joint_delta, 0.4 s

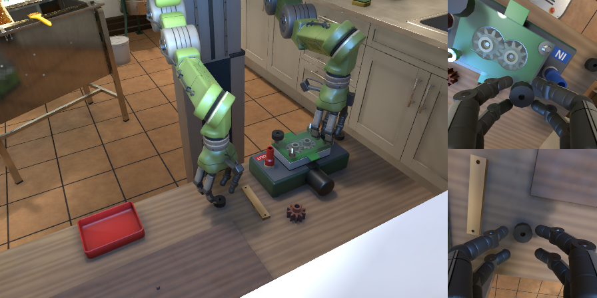R joints 8 -18 83 27 143 113 -147, 499 -258 915, 0 0 -100, 21 -98 0, 35, tips 18 -25 146, 18 25 146, -18 25 146, -18 -25 146. L joints -18 -5 76 35 49 -134 3, 521 60 995, 0 1 -100, -44 90 0, 25, tips 18 21 146, 18 -20 147, -18 -21 147, -18 21 146. Torso joints 803. Base. Camera 1087 -517 1548, -71 34 -61, 45 89 -3

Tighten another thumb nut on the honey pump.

R500498513478509483491500t500500501i500501500m500500500r500500500 L500489548438469548970501t500500500i500500500m500499500r500500500 T503 B500500500
